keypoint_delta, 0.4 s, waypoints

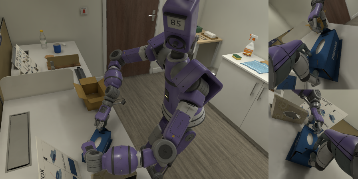R -121 859 804, -9 97 -21, -40 -22 -89, 3, tips 18 34 106, 18 61 107, 6 44 74, -10 40 66. L -156 881 643, -11 96 25, 40 28 -88, 33, tips 16 -14 109, 15 -80 110, 6 -43 74, -10 -40 66. Base. Camera 1769, 4 57 82, 100 -8 0

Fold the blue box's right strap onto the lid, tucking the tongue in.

R493499474502501504498499496t499499500i500500500m500500500r500500499 L500506502501500501505503493t500500499i500501501m500500500r500500499 B500500500
